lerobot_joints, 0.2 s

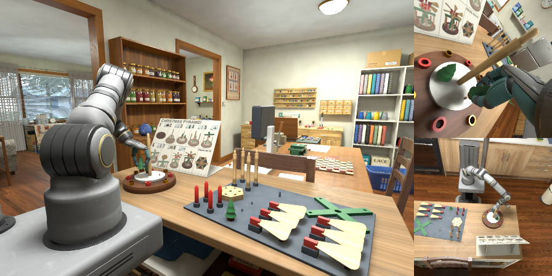R joints -33 48 27 77 -54 87 133, 431 285 940, 0 -6 -100, 50 -87 5, 19, tips 13 21 104, 20 53 106, 5 53 105. Torso joints 579. Base. Camera -141 -425 1190, 82 54 -16, 55 -83 0
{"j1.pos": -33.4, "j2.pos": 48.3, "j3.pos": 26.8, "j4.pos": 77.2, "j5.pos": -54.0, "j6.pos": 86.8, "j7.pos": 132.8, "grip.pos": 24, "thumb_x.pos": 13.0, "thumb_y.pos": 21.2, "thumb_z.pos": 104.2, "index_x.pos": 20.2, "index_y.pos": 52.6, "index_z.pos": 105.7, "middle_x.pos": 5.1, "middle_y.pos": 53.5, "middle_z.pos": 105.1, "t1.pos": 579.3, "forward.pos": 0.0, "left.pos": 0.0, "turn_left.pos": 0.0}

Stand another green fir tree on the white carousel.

{"j1.pos": -33.4, "j2.pos": 48.7, "j3.pos": 26.5, "j4.pos": 77.8, "j5.pos": -54.2, "j6.pos": 86.1, "j7.pos": 133.5, "grip.pos": 6, "thumb_x.pos": 13.7, "thumb_y.pos": 26.1, "thumb_z.pos": 103.3, "index_x.pos": 19.5, "index_y.pos": 48.8, "index_z.pos": 104.2, "middle_x.pos": 5.1, "middle_y.pos": 50.9, "middle_z.pos": 104.1, "t1.pos": 579.3, "forward.pos": 0.0, "left.pos": -0.1, "turn_left.pos": 0.0}
